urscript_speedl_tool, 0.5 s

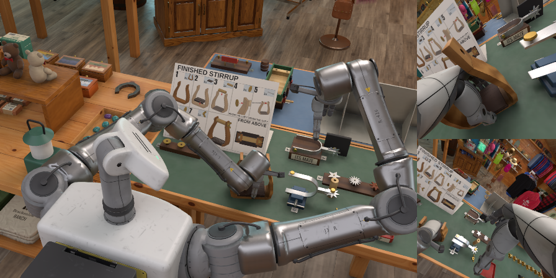R 333 782 1047, 0 100 0, 34 0 94, 104, tips 9 -10 133, 25 112 135, 7 113 135, -11 113 131. L 195 1151 1158, 2 100 1, -4 1 -100, 63, tips 12 -10 134, 25 -89 135, 7 -89 135, -11 -90 131. Base. Camera 1183, 2 63 78, 100 -3 0

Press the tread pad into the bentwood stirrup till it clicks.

speedl(in_tool([0.000, -0.001, 0.000, 0.00, 0.00, 0.00]), a=5) # right
rq_move(0) # right
set_thumb([0.000, 0.000, 0.000]) # right
set_index([0.000, 0.000, 0.000]) # right
set_middle([0.000, 0.000, 0.000]) # right
set_ring([0.000, 0.000, 0.000]) # right
speedl(in_tool([0.001, 0.000, 0.010, 0.00, 0.00, 0.00]), a=5) # left
rq_move(137) # left
set_thumb([0.000, 0.000, 0.000]) # left
set_index([0.000, 0.000, 0.000]) # left
set_middle([0.000, 0.000, 0.000]) # left
set_ring([0.000, 0.000, 0.000]) # left
set_base([0.000, 0.000, 0.000])
